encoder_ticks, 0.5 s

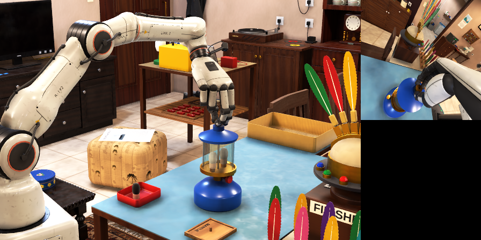R joints -12 42 56 -75 118 72, 726 5 1069, 0 -1 -100, -16 -99 1, 16, tips 21 46 176, 34 84 178, 9 83 177, -14 61 80, -31 59 72. Torso joints 521. Camera -313 -1223 1549, 56 77 -29, 81 -59 0
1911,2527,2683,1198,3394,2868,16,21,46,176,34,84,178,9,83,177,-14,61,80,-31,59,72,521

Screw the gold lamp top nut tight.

1911,2505,2717,1216,3346,2859,19,21,45,176,34,85,178,8,85,177,-15,61,80,-30,58,72,521
